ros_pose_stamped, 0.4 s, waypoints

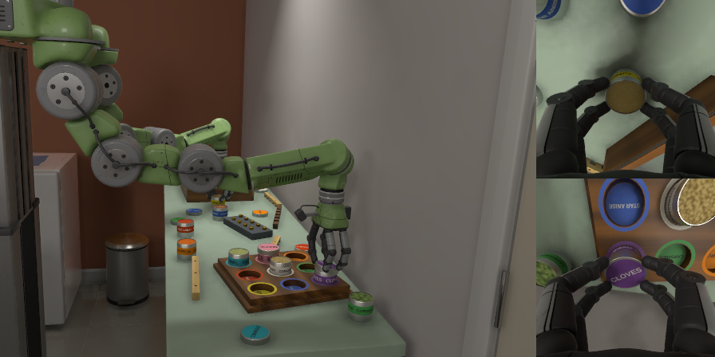R 650 -214 77, 0 0 -100, -16 99 0, 39, tips 19 -28 146, 18 28 146, -18 27 146, -18 -27 146. L 484 553 47, 0 0 -100, -71 71 0, 40, tips 19 27 147, 18 -28 147, -18 -28 147, -18 28 147. Base. Camera 244 -1271 515, 23 95 -21, 97 -22 4
right_pose: {position: {x: 0.6501, y: -0.2140, z: 0.0774}, orientation: {x: -0.082, y: 0.997, z: -0.001, w: 0.001}}
right_gripper: {position: 0.0394}
right_thumb: {thumb_x: 0.0185, thumb_y: -0.0277, thumb_z: 0.1463}
right_index: {index_x: 0.0184, index_y: 0.0278, index_z: 0.1460}
right_middle: {middle_x: -0.0184, middle_y: 0.0275, middle_z: 0.1464}
right_ring: {ring_x: -0.0184, ring_y: -0.0275, ring_z: 0.1463}
left_pose: {position: {x: 0.4839, y: 0.5525, z: 0.0469}, orientation: {x: -0.383, y: 0.924, z: -0.001, w: 0.001}}
left_gripper: {position: 0.0395}
left_thumb: {thumb_x: 0.0189, thumb_y: 0.0273, thumb_z: 0.1467}
left_index: {index_x: 0.0184, index_y: -0.0282, index_z: 0.1469}
left_middle: {middle_x: -0.0184, middle_y: -0.0277, middle_z: 0.1469}
left_ring: {ring_x: -0.0184, ring_y: 0.0278, ring_z: 0.1466}
base: {forward: 0.0000, left: 0.0000, turn_left: 0.000}

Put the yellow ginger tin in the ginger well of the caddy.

right_pose: {position: {x: 0.6493, y: -0.2143, z: 0.0746}, orientation: {x: -0.082, y: 0.997, z: 0.000, w: -0.001}}
right_gripper: {position: 0.0248}
right_thumb: {thumb_x: 0.0180, thumb_y: -0.0189, thumb_z: 0.1443}
right_index: {index_x: 0.0184, index_y: 0.0151, index_z: 0.1430}
right_middle: {middle_x: -0.0184, middle_y: 0.0144, middle_z: 0.1430}
right_ring: {ring_x: -0.0184, ring_y: -0.0146, ring_z: 0.1430}
left_pose: {position: {x: 0.4844, y: 0.5525, z: 0.0465}, orientation: {x: -0.383, y: 0.924, z: -0.001, w: 0.001}}
left_gripper: {position: 0.0225}
left_thumb: {thumb_x: 0.0189, thumb_y: 0.0216, thumb_z: 0.1447}
left_index: {index_x: 0.0184, index_y: -0.0185, index_z: 0.1441}
left_middle: {middle_x: -0.0184, middle_y: -0.0178, middle_z: 0.1441}
left_ring: {ring_x: -0.0184, ring_y: 0.0186, ring_z: 0.1437}
